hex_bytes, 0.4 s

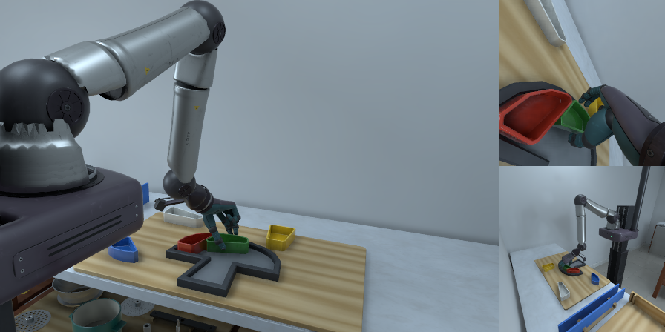R -45 447 914, 44 90 -8, 30 -6 95, 65, tips 15 7 124, 24 87 126, 6 87 125, -10 40 66, -21 40 59. Base. Camera 501, 1 25 97, 100 -3 0

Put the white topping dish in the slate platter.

7D990459689A9CA849529800800800800800800800800800800800800800800800800800800
